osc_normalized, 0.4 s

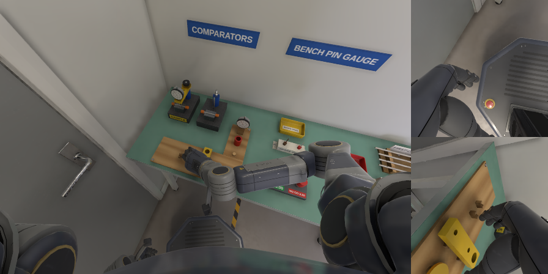R 361 -10 913, 52 -30 -80, 40 91 -8, 96, tips 15 -9 124, 21 102 125, 4 102 126, -13 104 122, -28 102 104. L 37 211 596, -38 -56 -74, -59 -47 66, 96, tips 15 12 123, 21 -106 124, 4 -106 125, -13 -107 122, -28 -104 102. Base. Head -4 58. Camera 100 -5 1513, 53 -4 -85, -7 -100 0

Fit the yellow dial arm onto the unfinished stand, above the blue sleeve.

[-0.003, -0.004, -0.012, 0.000, 0.000, 0.000, -0.88, 0.001, 0.032, -0.002, 0.000, -0.038, 0.000, 0.000, -0.020, -0.006, -0.001, -0.021, 0.001, 0.002, -0.020, 0.009, 0.000, 0.000, 0.000, 0.000, 0.000, 0.000, -1.00, 0.000, 0.000, 0.000, 0.000, 0.000, 0.000, 0.000, 0.000, 0.000, 0.000, 0.000, 0.000, 0.000, 0.000, 0.000, 0.000, 0.000, 0.000, 0.000, 0.000]
